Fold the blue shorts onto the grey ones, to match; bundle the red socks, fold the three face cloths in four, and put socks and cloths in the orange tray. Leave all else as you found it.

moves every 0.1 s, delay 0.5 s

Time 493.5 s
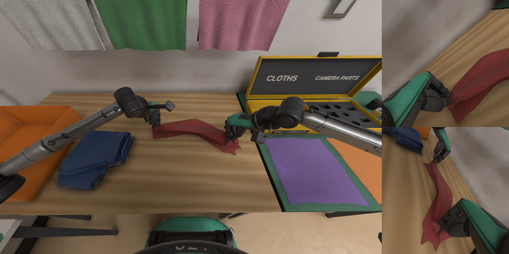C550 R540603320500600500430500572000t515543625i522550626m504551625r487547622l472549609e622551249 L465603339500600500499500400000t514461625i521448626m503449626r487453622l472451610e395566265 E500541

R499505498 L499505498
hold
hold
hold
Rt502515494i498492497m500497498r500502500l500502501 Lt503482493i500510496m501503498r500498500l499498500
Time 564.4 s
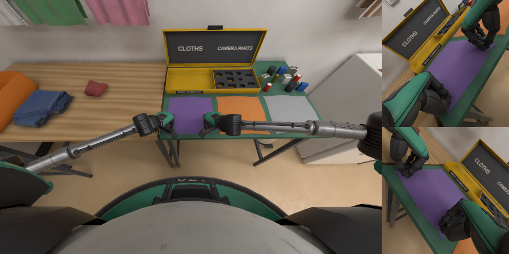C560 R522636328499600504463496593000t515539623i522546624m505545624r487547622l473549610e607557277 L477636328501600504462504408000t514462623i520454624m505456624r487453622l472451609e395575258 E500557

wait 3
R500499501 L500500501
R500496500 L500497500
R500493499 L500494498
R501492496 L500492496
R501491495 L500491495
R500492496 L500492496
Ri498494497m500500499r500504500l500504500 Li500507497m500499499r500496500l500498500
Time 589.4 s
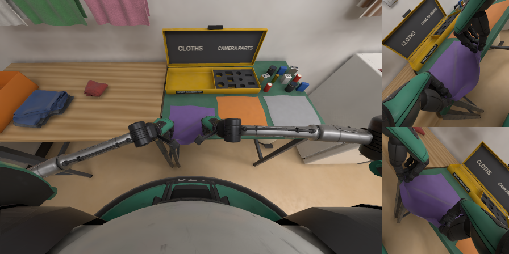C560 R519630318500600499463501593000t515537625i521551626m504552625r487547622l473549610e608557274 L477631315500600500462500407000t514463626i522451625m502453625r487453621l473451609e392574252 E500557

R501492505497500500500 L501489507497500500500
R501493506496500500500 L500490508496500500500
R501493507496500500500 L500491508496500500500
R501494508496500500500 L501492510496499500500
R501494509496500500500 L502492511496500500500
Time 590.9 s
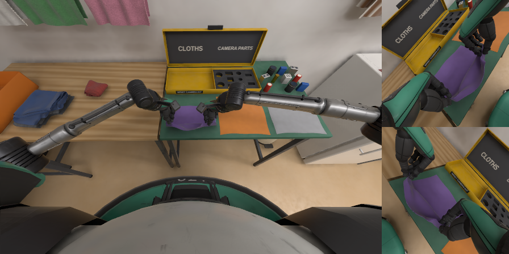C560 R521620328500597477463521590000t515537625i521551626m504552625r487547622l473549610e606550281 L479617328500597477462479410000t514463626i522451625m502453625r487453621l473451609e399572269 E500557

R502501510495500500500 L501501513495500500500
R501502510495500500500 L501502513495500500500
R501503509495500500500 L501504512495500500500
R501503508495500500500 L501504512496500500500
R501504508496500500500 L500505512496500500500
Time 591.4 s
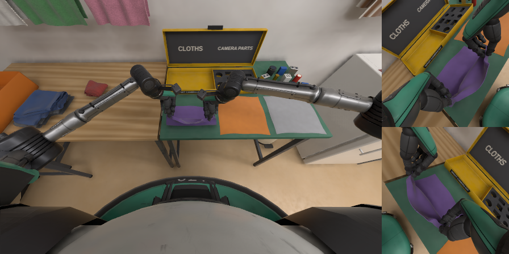C560 R521619334500594467463530588000t515537625i521551626m504552625r487547622l473549610e603548285 L479616336500594467462469413000t514463626i522451625m502453625r487453621l473451609e405571276 E500557

R501504508496500500500 L501505511496500500500
R500504507496500500500 L501506510496500500500
R501504507497501500500 L501506509496500500500
R501505507497500500500 L500506509497500500500
R501505506497500500500 L500506508497500500500
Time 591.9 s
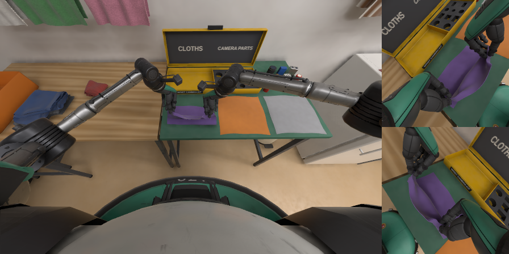C560 R522621338500591459463538585000t515537625i521551626m504552625r487547622l473549610e599549288 L479618343500591458462461416000t514463626i522451625m502453625r487453621l473451609e411571281 E500557

R500505505497500500500 L500505507497500500500
R500504505498500500500 L500505506
L500503504499499500500
hold
hold
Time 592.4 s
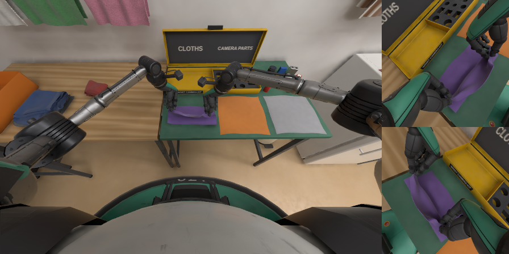C560 R522623342500588452463544582000t515537625i521551626m504552625r487547622l473549610e594551290 L480621347500588452462455419000t514463626i522451625m502453625r487453621l473451609e417571285 E500557

hold
R500500500
R500500500499500500500 L500500500
R500502501498500500500 L500503501499501500500
R501505502497500500500 L501506503497501500500
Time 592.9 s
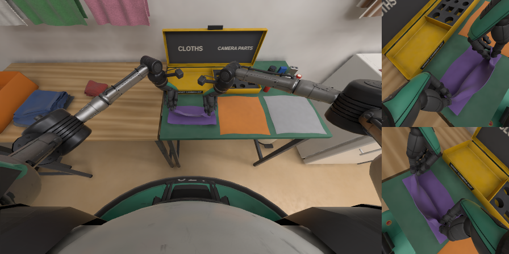C560 R522624343499587451463545581000t515537625i521551626m504552625r487547622l473549610e593551291 L480622349500587450463454420000t514463626i522451625m502453625r487453621l473451609e419570286 E500557

R501507503496500500500 L501508505496500500500
R500508504496500500500 L501509505496500500500
R500509505496500499500 L500511506496500501500
R501510504495500499500 L500511506496500501500
R501510504495500500500 L500511505496500500500
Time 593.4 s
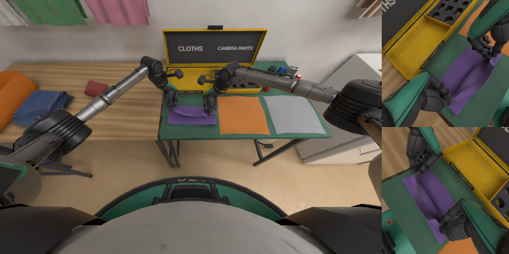C560 R523625344500586449463548580000t515537625i521551626m504552625r487547622l473549610e592552292 L480624350500586448462452421000t514463626i522451625m502453625r487453621l473451609e420570287 E500557

R500509504496500500500 L501510505496500500500
R500507503497500500500 L501508504497500500500
R500505502497500500500 L500507503498500500500
R501503501
hold
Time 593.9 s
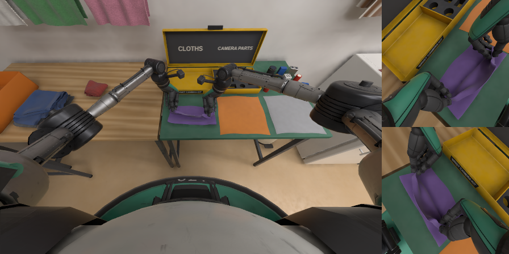C560 R523630345500581441463555575000t515537625i521551626m504552625r487547622l473549610e586555294 L480629352499581441462446425000t514463626i522451625m502453625r487453621l473451609e427569290 E500557

R500500500
L500500500
hold
hold
Rt502520493 Li497517492
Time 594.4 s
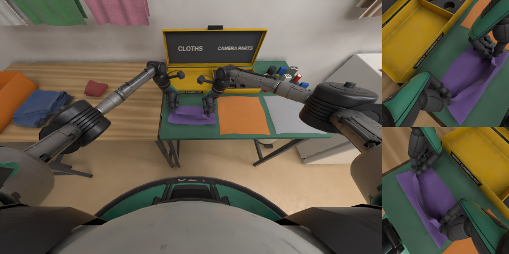C560 R523633346500578438463558573000t515537625i521551626m504552625r487547622l473549610e582556295 L480632353499579439462443427000t514463626i522451625m502453625r487453621l473451609e431569292 E500557

R501500500503500500500t501513495i499495498m500500499r500505500l498505500 L500501500503500500500t503476490i498509496m502502498r500495501l499495500
R501501500507500500500t500500498i500507500m500509500r500510500l498510501 L500502500506500500500t501495497i499494500m501489500r499485502l498486501
R500501499509500500500t500491500i500515500m500513500r499522502l499518501e513496496 L499502499508500500500t501510499i500484500m501484500r499483501l499482500
R500501499509500500500t500488500i500516499m500515500r500516501l501517500 L499501499509500500500t500513499i500483499m501483499r501488499
R500501500509500500500t500488501i500514499m500509500r500511499 L500501500509500500500t500515500i500485499m501486499r501492499
R500501501509500500500t500495500i500505499l501505499 L500502500509500500500t500507500i499494500m501493500r501495499l501495500
R500501501509500501500 L500502500509500500500t500502500m500498500r500496500l501497500
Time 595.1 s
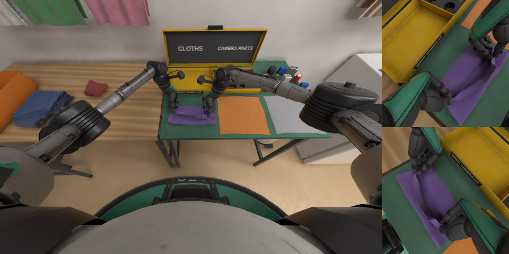C560 R523633347500580440463555575000t515537625i521552626m504553625r487549622l472551609e584556294 L480633354499581441462445425000t515462625i522450626m503452626r487451622l472449609e430570291 E500557

R500501500510500501500i500498500 L500501500509500500500i500501501m500501501
R500501501510500500500 L500501501509500500500t500499500
R500501502510500500500 L501501502510500500500
R500501503510500500500 L500501503511500500500i500501500
R500501504510500500500 L500501503510500500500
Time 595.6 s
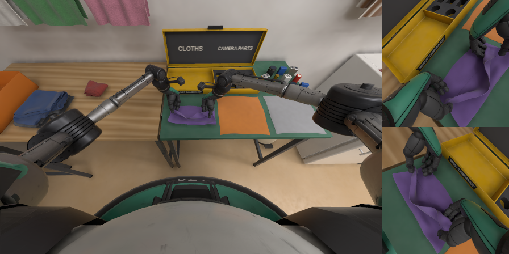C560 R523634348500589455463542583027t515526624i521569625m504567625r487568621l473570610e590555291 L480634354499589455462458417028t515475624i521431625m504432625r487434622l472431610e423573286 E500557

R500500504510500500500 L500500503509500500500m500498500
R500500504509500500500 L501500503508501500500m500499500e492500496
R501500504507500500500e504498499 L500500504508500500500
R501500505506500500500 L499499504507500500500
R501499505506500500500 L499500504505500500500
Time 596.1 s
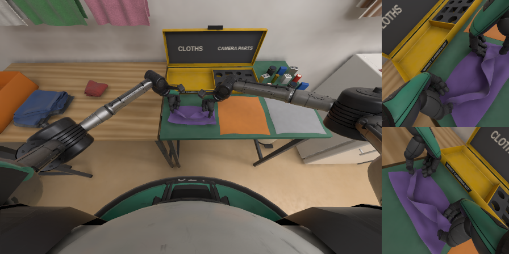C560 R523635349500596472463526589026t515526624i521567625m504567625r487568621l473570609e594555289 L480635356499596472462474411026t515474624i521433626m504434625r487432622l473430609e418575282 E500557

R501499504505500500500 L499499504505500500500
R502499505505500500500 L500500503505500500500
R502499505504500500500 L499500503504500500500
R502500505504500500500 L500500504504500500500
R501500505504500500500 L499499504504500500500
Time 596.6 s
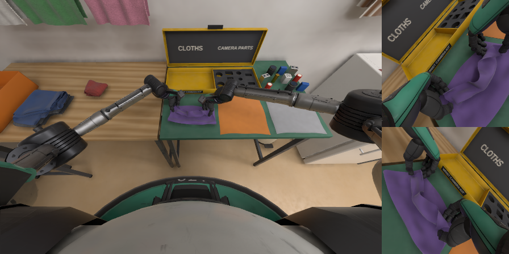C560 R523635352500599486463513592026t515526624i521567625m504567625r487568621l473570609e596555287 L480635358499599486462487408026t515474624i521433626m504433625r487432622l473430609e415575279 E500557

R501500505504500500500 L500499503504500500500
R501499505504500500500 L499499504504500500500
R502499505503500500500 L500499504503500500500
R502499505503500500500 L500499504503500500500
R501500505503500500500 L500499504503500499500
